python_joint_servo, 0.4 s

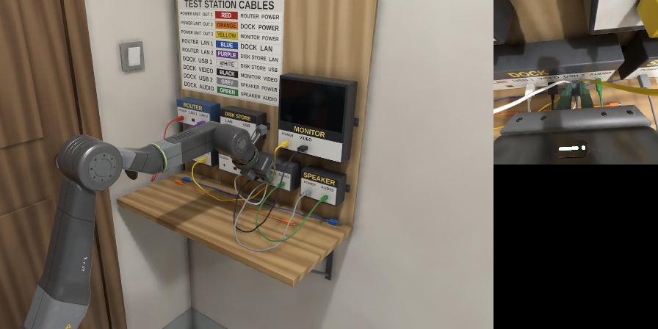R joints 3 30 56 3 49 -4, 749 -87 912, 70 1 -71, 1 -100 0, 15. Torso joints 125. Base. Camera -201 -777 1426, 72 58 -37, 63 -78 0
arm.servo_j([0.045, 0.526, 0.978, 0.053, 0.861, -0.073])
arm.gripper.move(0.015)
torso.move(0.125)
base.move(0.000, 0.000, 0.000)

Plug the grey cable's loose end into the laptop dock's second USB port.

arm.servo_j([0.045, 0.553, 0.939, 0.052, 0.869, -0.072])
arm.gripper.move(0.000)
